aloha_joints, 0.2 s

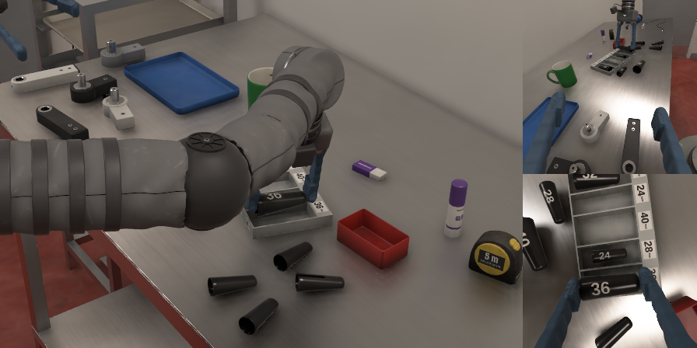R joints 84 25 -90 67 -106 85 -62, 659 -91 909, 4 31 -95, 97 -22 -3, 82. L joints -9 63 23 96 -80 88 -111, 479 427 1036, 45 -81 -37, -89 -36 -29, 124. Camera 38 -1047 1668, 44 72 -53, 85 -52 1
[-0.159, 1.103, 0.406, 1.680, -1.395, 1.532, -1.932, 1.00, 1.459, 0.435, -1.575, 1.168, -1.858, 1.484, -1.079, 0.66]

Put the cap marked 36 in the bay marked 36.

[-0.158, 1.103, 0.406, 1.679, -1.395, 1.533, -1.932, 1.00, 1.443, 0.438, -1.576, 1.181, -1.871, 1.457, -1.052, 0.64]
